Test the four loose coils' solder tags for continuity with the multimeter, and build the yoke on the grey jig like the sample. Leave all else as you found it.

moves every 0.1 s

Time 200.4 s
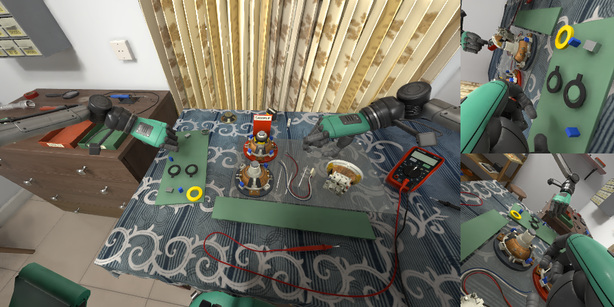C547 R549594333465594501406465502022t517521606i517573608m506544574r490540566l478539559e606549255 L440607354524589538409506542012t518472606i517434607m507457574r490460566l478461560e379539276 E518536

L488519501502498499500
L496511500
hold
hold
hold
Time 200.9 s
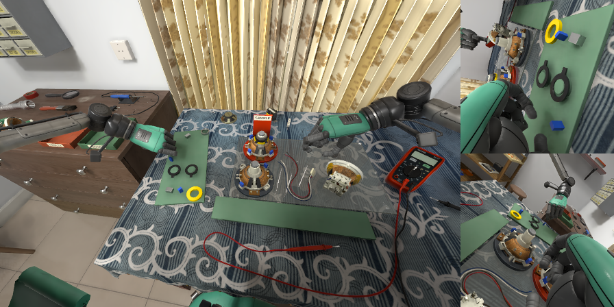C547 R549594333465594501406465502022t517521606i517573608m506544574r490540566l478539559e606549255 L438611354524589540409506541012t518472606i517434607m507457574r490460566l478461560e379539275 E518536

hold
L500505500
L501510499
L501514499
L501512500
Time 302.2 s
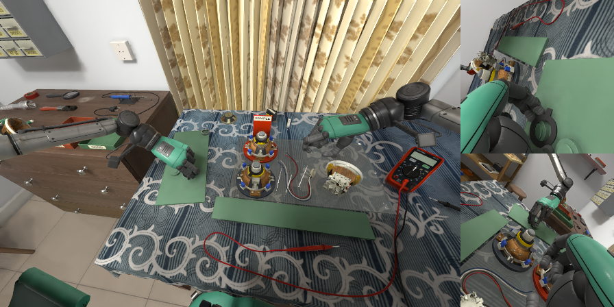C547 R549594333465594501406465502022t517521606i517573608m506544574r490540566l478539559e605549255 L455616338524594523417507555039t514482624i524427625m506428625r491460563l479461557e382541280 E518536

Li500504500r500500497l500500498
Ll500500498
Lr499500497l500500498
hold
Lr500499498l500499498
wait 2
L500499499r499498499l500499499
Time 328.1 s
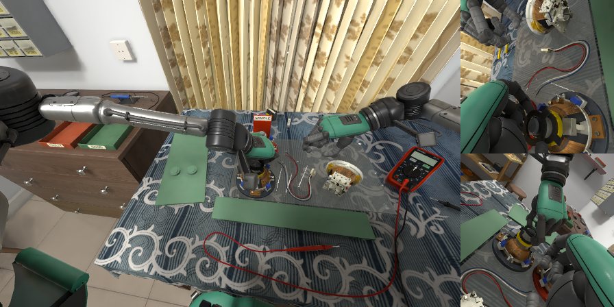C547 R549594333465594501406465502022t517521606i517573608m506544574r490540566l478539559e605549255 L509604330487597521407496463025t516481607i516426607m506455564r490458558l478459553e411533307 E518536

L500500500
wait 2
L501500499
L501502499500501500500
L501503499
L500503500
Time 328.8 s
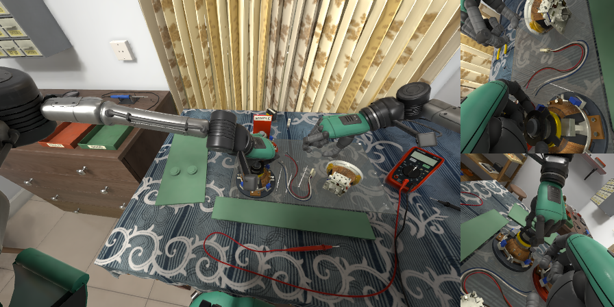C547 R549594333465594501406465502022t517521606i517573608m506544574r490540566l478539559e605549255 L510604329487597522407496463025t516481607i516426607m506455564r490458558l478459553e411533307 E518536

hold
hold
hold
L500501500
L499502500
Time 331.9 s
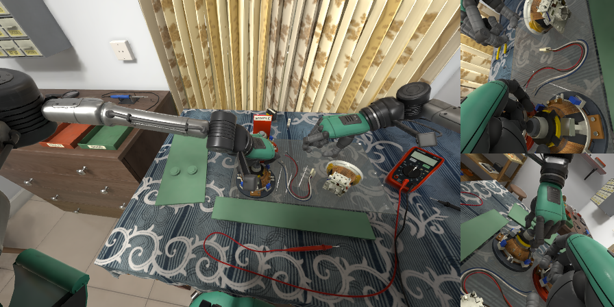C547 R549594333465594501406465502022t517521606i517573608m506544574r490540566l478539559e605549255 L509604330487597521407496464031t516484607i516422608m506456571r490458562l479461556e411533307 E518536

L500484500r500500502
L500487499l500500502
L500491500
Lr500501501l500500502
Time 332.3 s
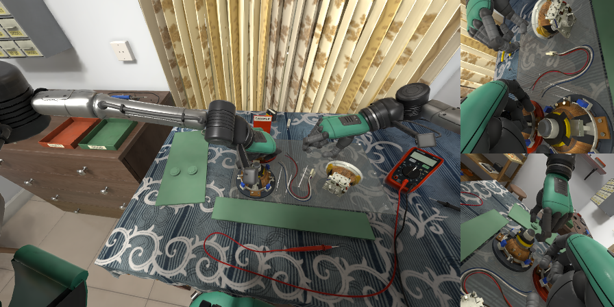C547 R549594333465594501406465502022t517521606i517573608m506544574r490540566l478539559e605549255 L510599330487597522407496464030t516484607i516422608m506457574r490458564l478461558e411530307 E518536

hold
Lr500501501l501500501
Lr500501501
L498500503t500499500i500502500
L493501509499499500500t500493499i501507498m500500498r500500499l500500499
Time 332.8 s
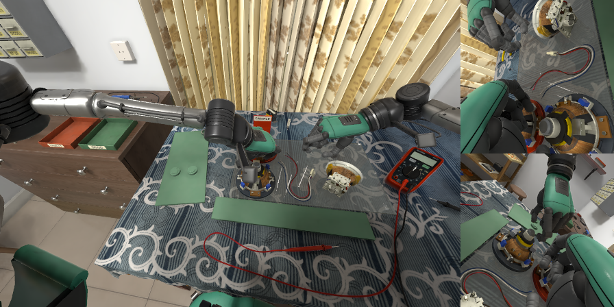C547 R549594333465594501406465502022t517521606i517573608m506544574r490540566l478539559e605549255 L509599331487597522407496464029t516484607i516423608m506457574r490460566l479461560e410530307 E518536

L485503519498497499500t500498500i500502499m501500500r500500501l500501500
L478506529497495498500t500500499i500499500m500500501r500500501l500500501
L472507537497494497500t500502500m500500501l500500501
L469508541496494496500
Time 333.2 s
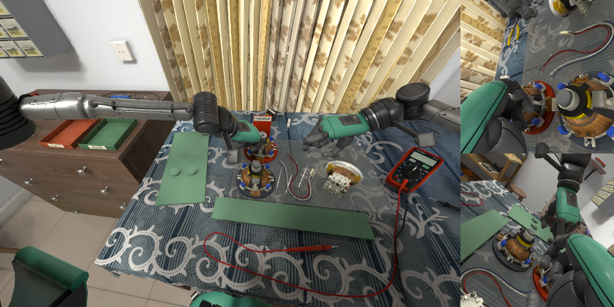C547 R549594333465594501406465502022t517521606i517573608m506544574r490540566l478539559e605549255 L502601340488598517409497458027t516482606i516424607m506457574r490460566l478461560e405532304 E518536

L468507542496494496500e486502491
L468507543496494496500e491501494
L468507543497494497500
L468508543496494497500
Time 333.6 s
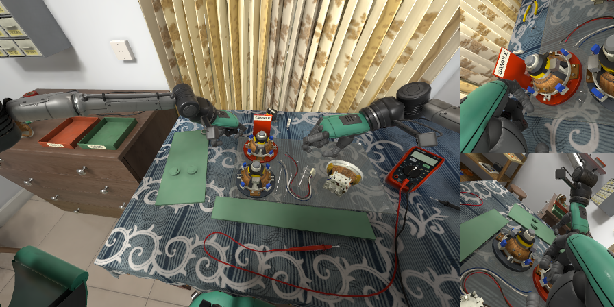C547 R549594333465594501406465502022t517521606i517573608m506544574r490540566l478539559e605549255 L487605359493599510413499450027t516482607i516423607m506457574r490460566l478461560e401533301 E518536

L467508543496494496500
L468508543497494496500
L467508542497494496500
L468508542497494496500
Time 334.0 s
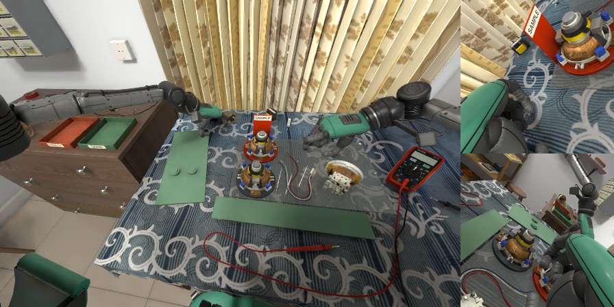C547 R549594333465594501406465502022t517521606i517573608m506544574r490540566l478539559e606549255 L475608376498600504418501443027t516482607i516423607m506457574r490460566l478461560e401537301 E518536

L469508540497494496500
L472508537497495497500e513509507
L479509528498496498500
L487511517
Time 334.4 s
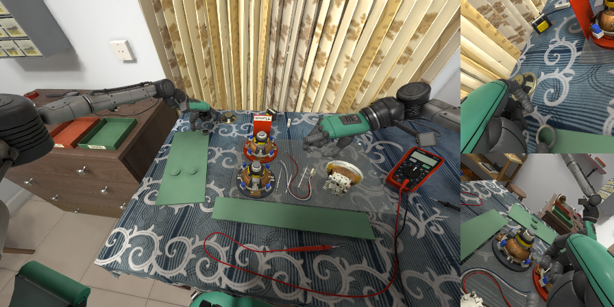C547 R549594333465594501406465502022t517521606i517573608m506544574r490540566l478539559e605549255 L465612389502600501422502438027t516482607i516423607m506457574r490460566l478461560e406541304 E518536

L494511507
hold
hold
hold
L500505500
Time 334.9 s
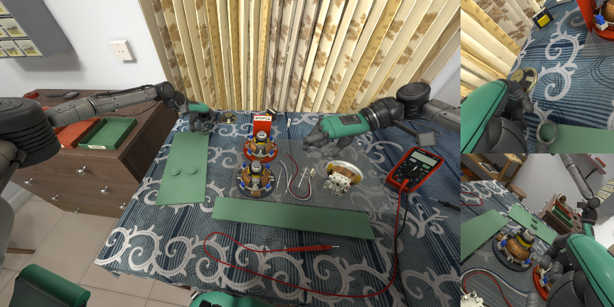C547 R549594333465594501406465502022t517521606i517573608m506544574r490540566l478539559e605549255 L464614390502600501422502438027t516482607i516423607m506457574r490460566l478461560e407543305 E518536

L500510500
L500514499
L500512499
L500511499
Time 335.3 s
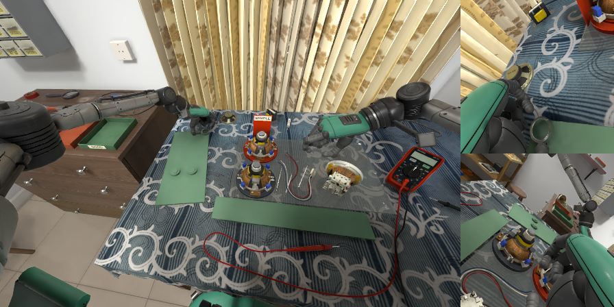C547 R549594333465594501406465502022t517521606i517573608m506544574r490540566l478539559e605549255 L464619390501600501422502438027t516482607i516423607m506457574r490460566l478461560e408545305 E518536

L500508500
L500505500
hold
hold
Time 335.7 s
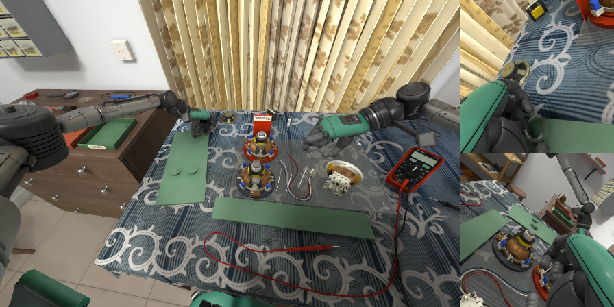C547 R549594333465594501406465502022t517521606i517573608m506544574r490540566l478539559e605549255 L464621390502600501422502438027t516482607i516423607m506457574r490460566l478461560e409546305 E518536

Lt500497500i500502501
Lt500495500i500505501
Li500505500
Lt501497500i501505500
Li501505500
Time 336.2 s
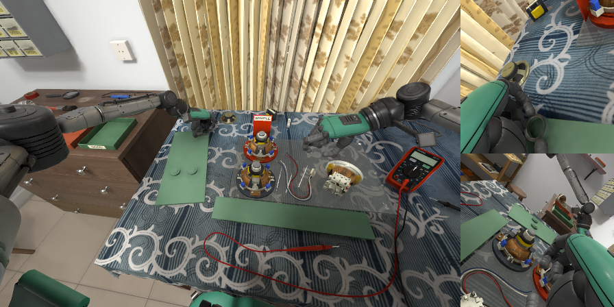C547 R549594333465594501406465502022t517521606i517573608m506544574r490540566l478539559e605549255 L464621390501600501422502438020t516478607i517429608m506457574r490460566l478461560e409546305 E518536

Li501505500
Lt499502499i500501499l501500499
Lt499499499i500502498m500500498r500500498l501500498
Lt500496499i500504498m500500497r500500497l501500497
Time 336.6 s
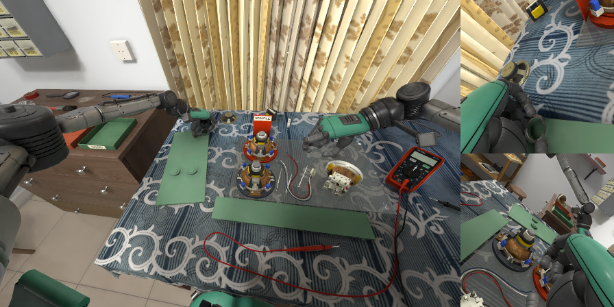C547 R549594333465594501406465502022t517521606i517573608m506544574r490540566l478539559e605549255 L464621390501600501422502438020t516479606i517431607m506457574r490460566l479461559e409546305 E518536

Li500503499m500500497r500500497
Lt501494499i501506499m500500497r500500497l501500497
Lm500500497r500500497
Lm500500497r500500497l500500498
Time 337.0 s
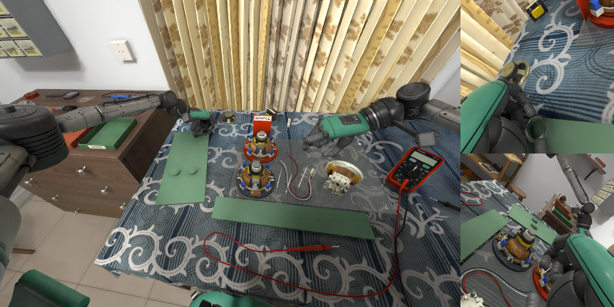C547 R549594333465594501406465502022t517521606i517573608m506544574r490540566l478539559e605549255 L464621390501600501422502438018t517477607i517432608m506457570r490460562l479461556e409546305 E518536

Lm500500497r500500497l500500498
L500499500t500495498m500500497l500500498
L500495500m500500497r500499497l500499498
L500490500
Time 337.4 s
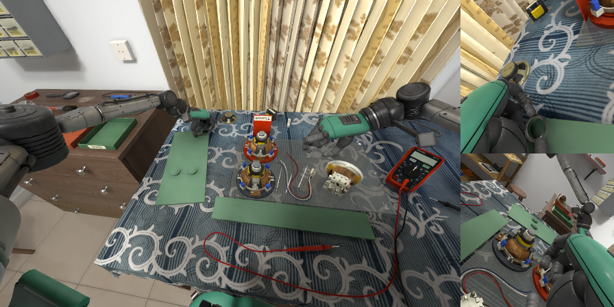C547 R549594333465594501406465502022t517521606i517573608m506544574r490540566l478539559e605549255 L464620390501600501422502438018t517477607i517431608m506456566r490460559l479461553e408546305 E518536

L500484500m500499498l500499499
L500483499m500499498r499499499l500499499
L500488500
L500495500
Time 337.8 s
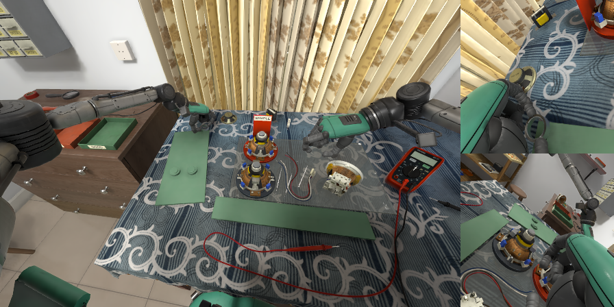C547 R549594333465594501406465502022t517521606i517573608m506544574r490540566l478539559e605549255 L464615390502600501422502438018t517477607i517431608m506455563r490458557l478459552e407544304 E518536

Lr500499499l500499499
hold
hold
L505496492500499499500e495492498
L511491484500498500500e490487495
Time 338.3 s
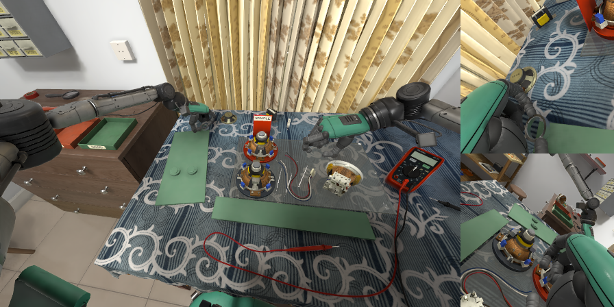C547 R549594333465594501406465502022t517521606i517573608m506544574r490540566l478539559e605549255 L464615390502600501422502438018t517477607i517431608m506455563r490458556l478458551e407543304 E518536

L520484473500496500500e485482492
L527480464500495500500
L532479457500495500500
L534480455500495500500
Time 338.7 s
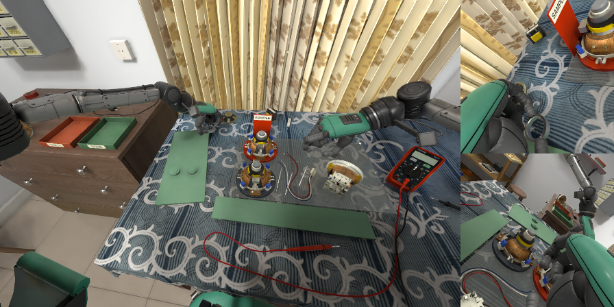C547 R549594333465594500407465502022t517521606i517573608m506544574r490540566l478539559e605549255 L474607376502600502426502433018t517477607i517431608m506455563r490458556l478458551e401535300 E518536

L535483454499494500500
L536484453499494500500
L536485453499494500500e504490502
L536486453499494500500
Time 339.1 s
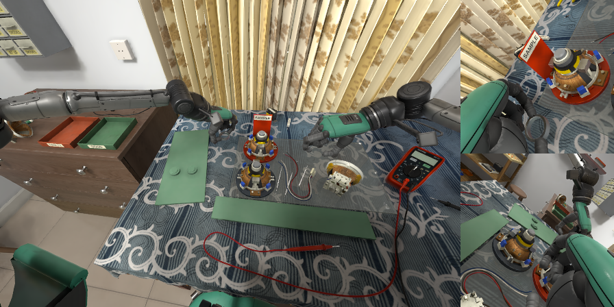C547 R549594333465594500406465502022t517521606i517573608m506544574r490540566l478539559e606549255 L488601358501600501431502427018t517477607i517431608m506455563r490458556l478458551e399531299 E518536

L536487453499494500500
L536489453500494500500
L536492454500494500500
L533496456499495500500e524494514
